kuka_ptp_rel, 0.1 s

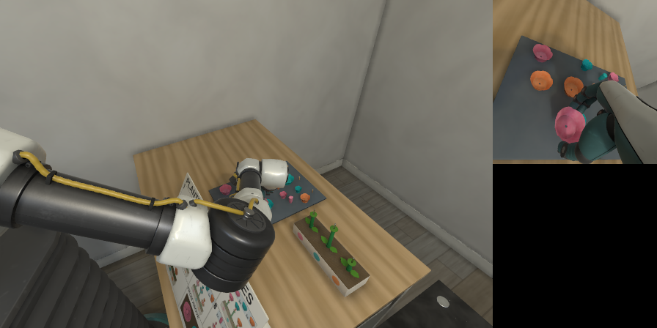R joints -16 59 84 69 -39 -10, 344 -560 82, -9 5 -99, 100 1 -9, 52, tips 15 13 125, 24 79 125, 6 80 125, -10 40 64, -21 39 58. Torso joints 449. Base. Camera -193 -487 697, 77 -5 -63, -10 -99 -5

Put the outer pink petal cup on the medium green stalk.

PTP_REL {A1 -0.31, A2 0.42, A3 0.02, A4 -4.84, A5 -0.44, A6 9.07}
GRIP(50.0)
